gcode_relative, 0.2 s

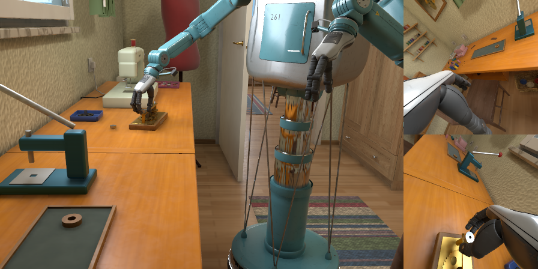R 392 -456 80, -1 0 -100, 98 18 -1, 33, tips 15 23 125, 24 71 125, 6 71 125. L 406 318 269, 0 0 -100, -98 -20 0, 96, tips 15 12 123, 21 -106 124, 4 -106 125. Base. Camera 1171 758 413, -64 -71 -29, -75 66 2

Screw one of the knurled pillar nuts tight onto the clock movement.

T1 G91 G1 X-0.5 Y-1.7 Z-0.1 A-0.2 B0.2 C12.4 S33.2
